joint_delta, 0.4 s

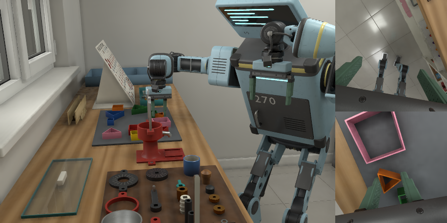R joints -47 83 83 129 92 -94 -12, 342 -447 889, 0 0 -100, 70 -72 1, 39. L joints 145 30 -85 109 115 -99 82, 421 99 1051, 0 0 -100, 0 -100 0, 110. Torso joints 346. Base. Camera 1476 542 1328, -74 -61 -28, -63 77 -2

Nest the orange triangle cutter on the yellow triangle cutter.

R550474540495546422475495 L500499500500500500501500 B500500500
